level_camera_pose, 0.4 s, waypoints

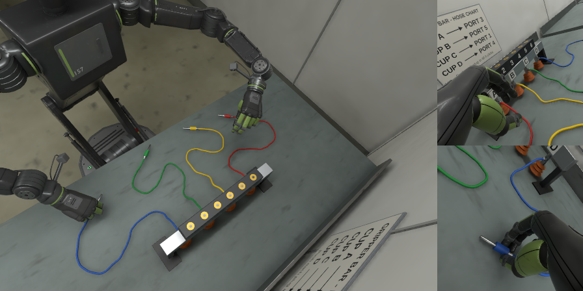R -313 905 224, 1 100 3, 95 0 -30, 8, tips 16 35 124, 24 60 125, 7 57 125, -10 40 61, -21 39 55. L 158 757 492, -30 86 -41, 3 43 90, 25, tips 15 -27 125, 23 -67 125, 6 -67 125, -10 -41 66, -22 -39 60. Base. Camera 919, 11 87 48, 99 -12 0
R422726306501600503595500470008t500500500i500500500m500500500r500500500l500500500 L540689373470586459503543590025t500500500i500500500m500500500r500500500l500500500 B500500500

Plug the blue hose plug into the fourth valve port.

R424715306501600497596498472000t502520492i499490497m499491495r500501497l500500498 L539689373470586459503543590025
